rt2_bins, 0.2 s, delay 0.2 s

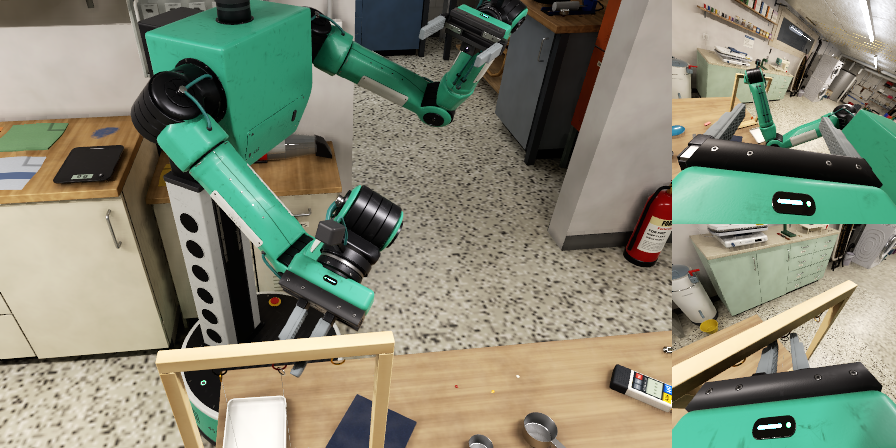R 548 -569 401, -7 -87 -48, -97 -4 22, 18. L 521 43 599, -19 -98 -8, -96 17 22, 110. Camera 785 -879 905, -38 69 -61, 88 48 0

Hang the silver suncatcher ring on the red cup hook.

0 126 145 129 129 128 128 212 128 128 128 128 128 128 0
